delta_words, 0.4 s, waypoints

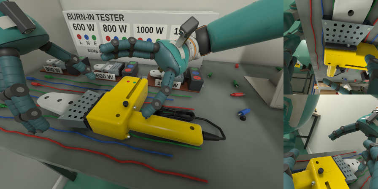R -26 108 174, -79 13 -60, -57 -50 65, 122, tips 0 -70 146, 12 69 147, -12 69 147. L -142 136 167, 41 91 -9, 20 1 98, 126, tips 0 75 145, 12 -74 147, -12 -74 147. Base. Head 14 40. Camera 247, 0 64 77, 100 0 0

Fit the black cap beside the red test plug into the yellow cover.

R left 1 down 2 away 1 tipaway 11 ccw 1 tipright 3 close 29t500513499i500482499m500482499 L right 0t500499501i500501500m500500500 B500500500 E497500
